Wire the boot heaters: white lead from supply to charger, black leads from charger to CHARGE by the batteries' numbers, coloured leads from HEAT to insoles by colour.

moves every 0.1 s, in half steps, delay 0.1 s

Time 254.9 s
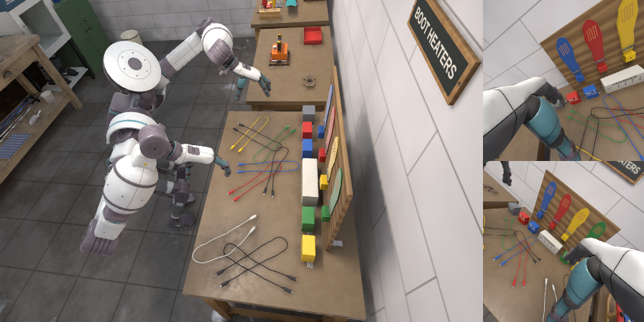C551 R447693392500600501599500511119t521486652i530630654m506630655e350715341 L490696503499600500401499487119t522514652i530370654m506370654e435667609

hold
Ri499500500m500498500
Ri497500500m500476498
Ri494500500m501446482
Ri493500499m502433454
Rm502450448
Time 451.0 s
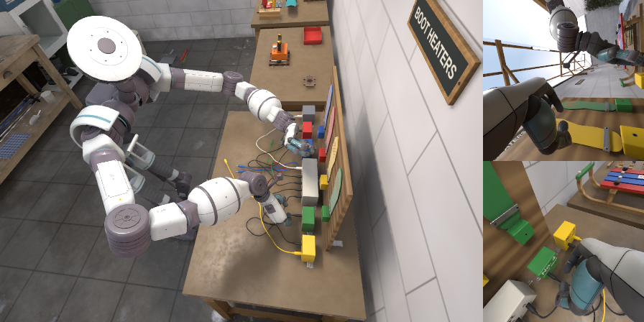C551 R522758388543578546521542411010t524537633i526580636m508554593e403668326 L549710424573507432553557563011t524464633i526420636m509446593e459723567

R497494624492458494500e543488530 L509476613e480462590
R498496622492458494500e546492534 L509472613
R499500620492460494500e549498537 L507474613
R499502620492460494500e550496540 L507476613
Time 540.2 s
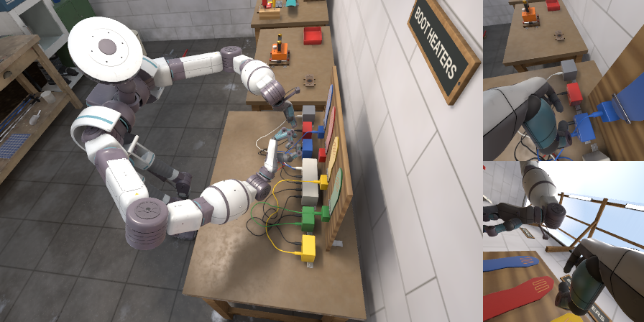C551 R535695427595484526471427561011t524536634i526580635m509555593e413672332 L540737489537584460497458409011t524464633i526420635m509446593e463694581

B495507500
B490515499
B485524499
B481530499
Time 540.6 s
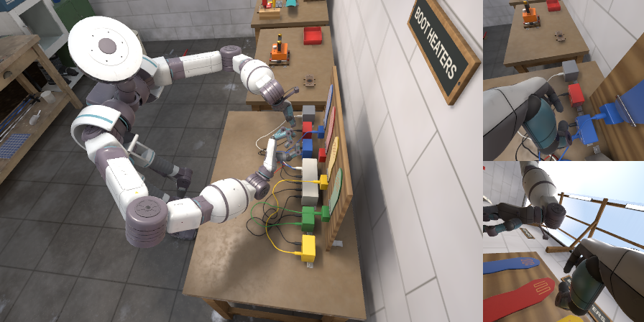C551 R534696430595484526471426561011t524536634i526580635m509555593e411672335 L538737492537584460497458409011t524464633i526420635m509446593e461694584

B478533499
B478533499
B479532498
B482527499
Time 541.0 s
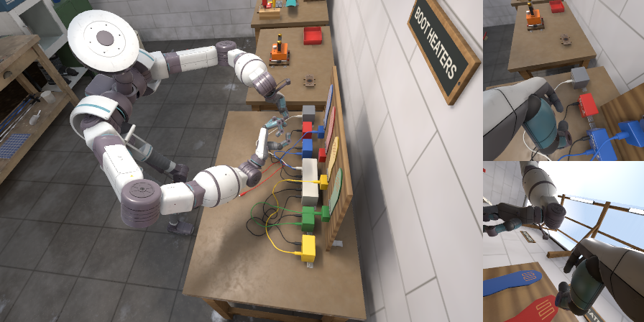C551 R526695445595484526471427561011t524536634i526580635m509555593e404672349 L531737507537584460497458409011t524464633i526420635m509446593e455694597

B486521499
B491513500
B497506499
hold
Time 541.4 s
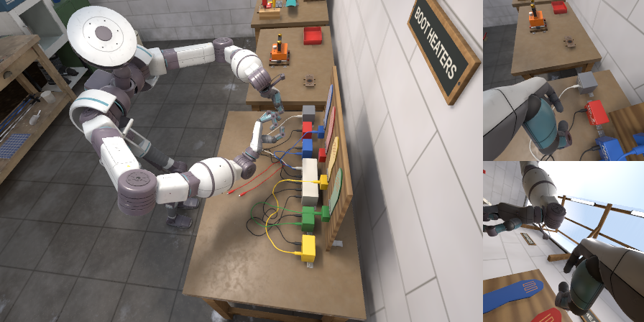C551 R522695454595484526471427562011t524536634i526580635m509555593e399672359 L526737516537584459497458410011t524464633i526420635m509446593e450694607

hold
hold
hold
hold
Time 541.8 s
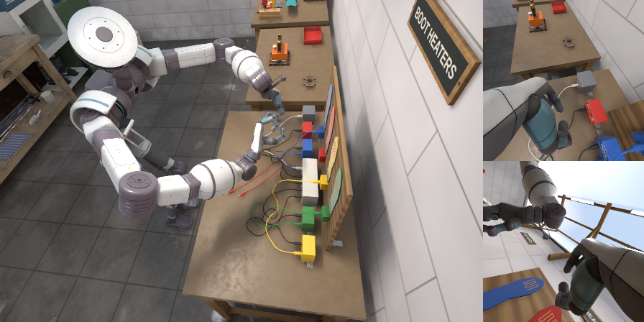C551 R523696452595484526471426561011t524536634i526580635m509555593e399672359 L527737514536584460497458409011t524464633i526420635m509446593e451694607

hold
hold
hold
hold
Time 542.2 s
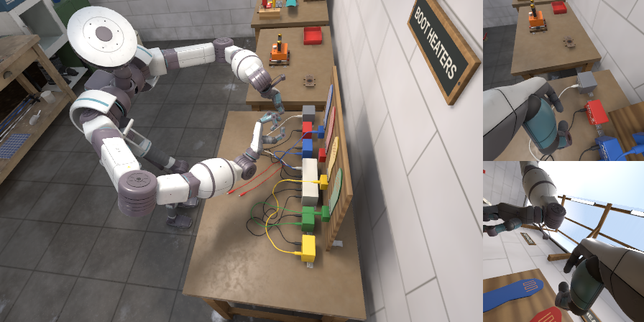C551 R522696453595484526471427561011t524536634i526580635m509555593e399672359 L527737515536584460497458409011t524464633i526420635m509446593e451694607

L496500500
R495496502 L478498505501504498500
R493494501 L458498512502512496500
R488490501 L446492528498528490500
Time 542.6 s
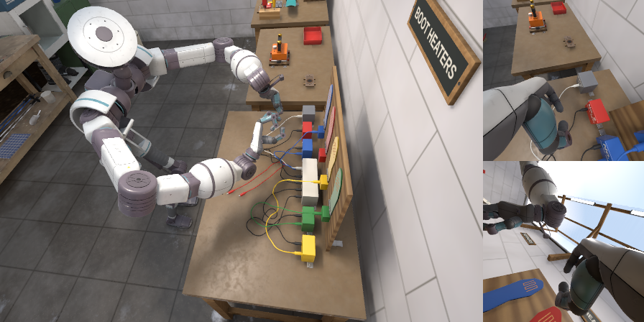C551 R522695453595484526471426561011t524536634i526580635m509555593e399672359 L524737515536584459495458409011t524464633i526420635m509446593e450695608

R483488503 L447486540492542483500
R480486506 L469482545489554475500e428494621
R480484506 L492486538490562469500
R481486503 L511488529492564464500
